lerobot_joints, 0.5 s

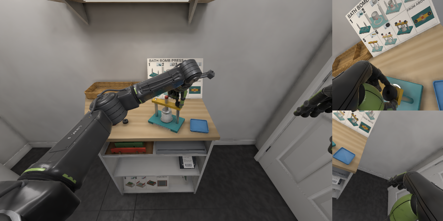R joints 119 61 -73 121 -88 101 -120, 390 -233 303, 0 0 -100, 100 0 0, 96, tips 15 -12 123, 21 106 124, 4 106 125, -13 107 122, -28 104 102. L joints 88 17 -70 76 44 -105 80, 615 121 158, 0 0 -100, -82 -57 0, 18, tips 15 -23 124, 15 -69 126, 6 -44 74, -10 -40 66, -21 -39 59. Torso joints 362. Camera 106 25 495, 76 24 -60, 30 -95 0
{"right_j1.pos": 118.9, "right_j2.pos": 60.8, "right_j3.pos": -72.7, "right_j4.pos": 121.2, "right_j5.pos": -88.2, "right_j6.pos": 100.6, "right_j7.pos": -120.0, "right_grip.pos": 100, "right_thumb_x.pos": 15.0, "right_thumb_y.pos": -12.0, "right_thumb_z.pos": 123.1, "right_index_x.pos": 21.1, "right_index_y.pos": 105.6, "right_index_z.pos": 124.2, "right_middle_x.pos": 4.0, "right_middle_y.pos": 106.2, "right_middle_z.pos": 125.3, "right_ring_x.pos": -12.5, "right_ring_y.pos": 106.7, "right_ring_z.pos": 121.6, "right_little_x.pos": -28.1, "right_little_y.pos": 104.4, "right_little_z.pos": 102.2, "left_j1.pos": 88.0, "left_j2.pos": 17.5, "left_j3.pos": -70.2, "left_j4.pos": 75.5, "left_j5.pos": 44.5, "left_j6.pos": -105.2, "left_j7.pos": 80.2, "left_grip.pos": 19, "left_thumb_x.pos": 14.6, "left_thumb_y.pos": -23.0, "left_thumb_z.pos": 124.4, "left_index_x.pos": 14.5, "left_index_y.pos": -69.1, "left_index_z.pos": 125.8, "left_middle_x.pos": 6.1, "left_middle_y.pos": -43.5, "left_middle_z.pos": 74.0, "left_ring_x.pos": -9.8, "left_ring_y.pos": -39.9, "left_ring_z.pos": 66.2, "left_little_x.pos": -21.0, "left_little_y.pos": -38.8, "left_little_z.pos": 59.5, "t1.pos": 361.8}

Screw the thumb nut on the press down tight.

{"right_j1.pos": 118.9, "right_j2.pos": 60.8, "right_j3.pos": -72.7, "right_j4.pos": 121.2, "right_j5.pos": -88.1, "right_j6.pos": 100.6, "right_j7.pos": -119.9, "right_grip.pos": 100, "right_thumb_x.pos": 14.9, "right_thumb_y.pos": -11.9, "right_thumb_z.pos": 123.1, "right_index_x.pos": 21.1, "right_index_y.pos": 105.6, "right_index_z.pos": 124.3, "right_middle_x.pos": 3.9, "right_middle_y.pos": 106.2, "right_middle_z.pos": 125.3, "right_ring_x.pos": -12.6, "right_ring_y.pos": 106.7, "right_ring_z.pos": 121.6, "right_little_x.pos": -28.2, "right_little_y.pos": 104.3, "right_little_z.pos": 102.2, "left_j1.pos": 87.0, "left_j2.pos": 21.2, "left_j3.pos": -69.2, "left_j4.pos": 79.9, "left_j5.pos": 46.5, "left_j6.pos": -99.3, "left_j7.pos": 70.8, "left_grip.pos": 1, "left_thumb_x.pos": 16.3, "left_thumb_y.pos": -40.5, "left_thumb_z.pos": 119.9, "left_index_x.pos": 18.0, "left_index_y.pos": -47.3, "left_index_z.pos": 119.0, "left_middle_x.pos": 6.1, "left_middle_y.pos": -43.5, "left_middle_z.pos": 71.0, "left_ring_x.pos": -9.8, "left_ring_y.pos": -39.9, "left_ring_z.pos": 63.2, "left_little_x.pos": -21.0, "left_little_y.pos": -39.3, "left_little_z.pos": 57.0, "t1.pos": 361.8}
